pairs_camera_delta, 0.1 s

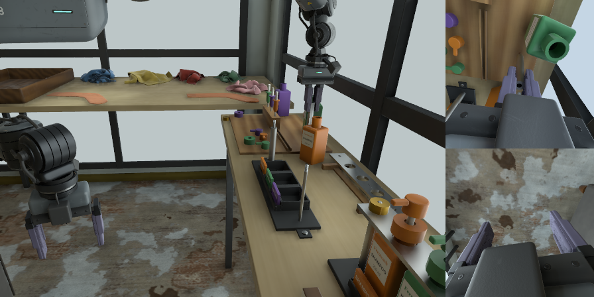R -300 188 596, -1 92 40, -93 14 -34, 94. L 273 -128 920, -1 92 40, 100 -2 6, 15. Base. Camera 1163, 1 -92 -40

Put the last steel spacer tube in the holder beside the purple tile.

R: position x=+0 y=+0 z=+0 | L: position x=+0 y=-24 z=-12 rotation rx=+0.0 ry=-0.1 rz=+0.1 grip=-6 | base forward=+0 left=+0 turn_left=+0.0
